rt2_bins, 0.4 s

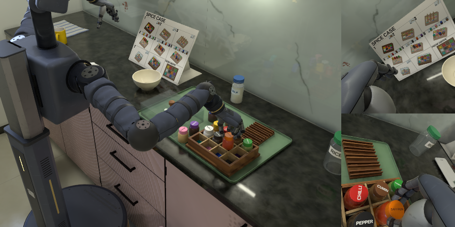R 366 -627 104, 0 1 -100, 57 -82 -1, 28, tips 15 25 124, 24 67 126, 6 68 125, -10 42 56, -22 41 51. L 479 149 333, 0 0 -100, -100 0 0, 96, tips 15 12 123, 21 -106 124, 4 -106 125, -13 -107 122, -28 -104 102. Base. Camera -621 -1148 960, 63 52 -57, 64 -77 0

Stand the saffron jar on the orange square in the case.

0 128 128 108 128 128 128 219 128 128 128 128 128 128 128 128 128 128 128 128 128 128 128 128 128 128 128 128 128 0 128 128 128 128 128 128 128 128 128 128 128 128 128 128 128 128 128 128
